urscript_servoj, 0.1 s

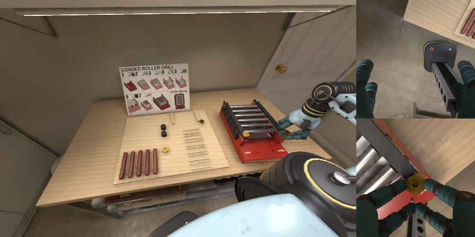R joints 90 131 -90 106 -90 91 -51, 172 -619 128, 0 0 -100, -90 -43 0, 20, tips 18 -18 130, 19 18 130, -19 5 126, -19 -5 127. L joints 6 126 23 105 134 -104 116, 349 339 388, 0 0 -100, 0 -100 0, 112, tips 19 66 131, 19 -66 131, -19 -66 131, -19 66 131. Torso joints 718. Base. Head -28 46. Camera 122 -39 559, 61 -33 -72, -48 -88 0
servoj([1.5729, 2.2947, -1.5623, 1.8429, -1.5703, 1.5798, -0.8969]) # right
rq_move(210) # right
set_thumb([0.018, -0.018, 0.130]) # right
set_index([0.019, 0.018, 0.130]) # right
set_middle([-0.019, 0.005, 0.126]) # right
set_ring([-0.019, -0.005, 0.127]) # right
servoj([0.1019, 2.2012, 0.3962, 1.8387, 2.3359, -1.8077, 2.0329]) # left
rq_move(0) # left
set_thumb([0.019, 0.066, 0.131]) # left
set_index([0.019, -0.066, 0.131]) # left
set_middle([-0.019, -0.066, 0.131]) # left
set_ring([-0.019, 0.066, 0.131]) # left
set_torso([0.718])
set_base([0.000, 0.000, 0.0000])
set_head([-0.4952, 0.7990])

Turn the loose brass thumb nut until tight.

servoj([1.5721, 2.2957, -1.5606, 1.8432, -1.5693, 1.5812, -0.8887]) # right
rq_move(245) # right
set_thumb([0.019, 0.003, 0.121]) # right
set_index([0.019, -0.014, 0.113]) # right
set_middle([-0.019, -0.013, 0.115]) # right
set_ring([-0.019, 0.013, 0.116]) # right
set_base([0.000, 0.000, -0.0003])
